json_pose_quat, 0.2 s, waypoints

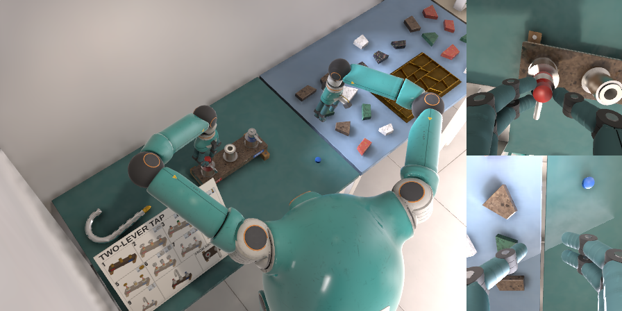R 540 -218 152, 1 0 -100, -46 89 -1, 39, tips 0 -28 146, 12 27 147, -12 28 147. L 461 253 155, 0 0 -100, 51 -86 0, 18, tips 0 18 145, 12 -17 147, -12 -17 146. Base. Camera -382 400 1545, 51 -14 -85, -26 -97 1
{"right": {"position": [0.540, -0.218, 0.152], "rotation": [0.002, -0.236, 0.972, -0.003], "gripper": 0.039, "thumb": [0.000, -0.028, 0.146], "index": [0.012, 0.027, 0.147], "middle": [-0.012, 0.028, 0.147]}, "left": {"position": [0.461, 0.253, 0.155], "rotation": [0.000, 0.965, 0.262, 0.000], "gripper": 0.018, "thumb": [0.000, 0.018, 0.145], "index": [0.012, -0.017, 0.147], "middle": [-0.012, -0.017, 0.146]}, "base": [0.000, 0.000, 0.000]}

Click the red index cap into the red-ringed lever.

{"right": {"position": [0.540, -0.219, 0.152], "rotation": [-0.003, -0.235, 0.972, -0.003], "thumb": [0.000, -0.028, 0.145], "index": [0.012, 0.028, 0.147]}, "left": {"position": [0.460, 0.251, 0.171], "rotation": [0.000, 0.965, 0.262, -0.003], "gripper": 0.021, "thumb": [0.000, 0.019, 0.146], "index": [0.012, -0.018, 0.147]}}
